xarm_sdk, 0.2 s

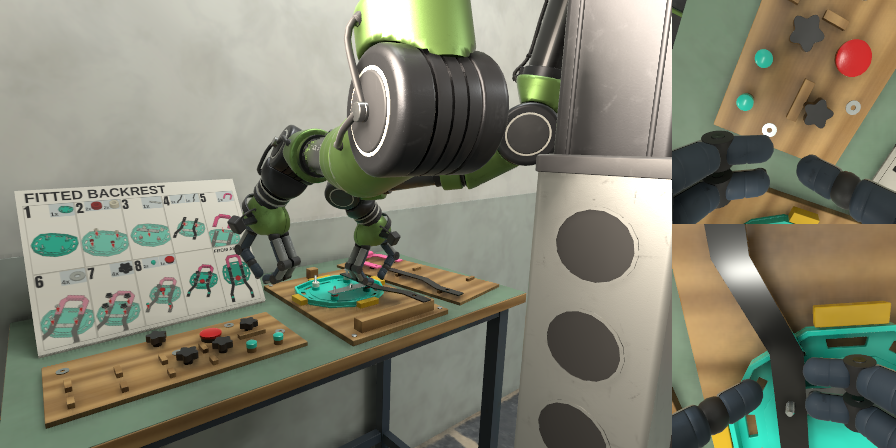R 416 -83 47, 0 -5 -100, -2 100 -5, 24, tips 0 -21 130, 12 20 131, -12 20 131. L 379 199 113, 6 2 -100, 93 35 6, 14, tips 0 16 130, 12 -15 130, -12 -15 130. Base. Camera -286 511 355, 81 -56 -19, -57 -82 0
right.set_servo_cartesian([416.0, -82.9, 46.7, -176.9, 0.0, -178.6])
right.set_gripper_position(162)
right.move_thumb(0.0, -21.3, 130.0)
right.move_index(11.5, 19.8, 131.0)
right.move_middle(-11.5, 19.7, 131.0)
left.set_servo_cartesian([379.1, 199.2, 113.5, 176.5, 0.0, 110.5])
left.set_gripper_position(96)
left.move_thumb(0.0, 16.2, 129.6)
left.move_index(11.5, -14.8, 130.2)
left.move_middle(-11.5, -15.4, 130.4)
base.move(0.0, 0.0, 0.0)

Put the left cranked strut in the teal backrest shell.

right.set_servo_cartesian([422.5, -131.4, 68.6, -176.9, -0.1, -176.6])
right.set_gripper_position(161)
right.move_thumb(0.0, -21.4, 129.9)
right.move_index(11.5, 19.1, 130.9)
right.move_middle(-11.5, 19.1, 131.0)
left.set_servo_cartesian([378.8, 199.3, 113.6, 176.5, 0.0, 110.5])
left.set_gripper_position(97)
left.move_thumb(0.0, 15.8, 128.9)
left.move_index(11.5, -15.0, 130.3)
left.move_middle(-11.5, -15.3, 130.2)
base.move(0.0, 0.1, 0.0)
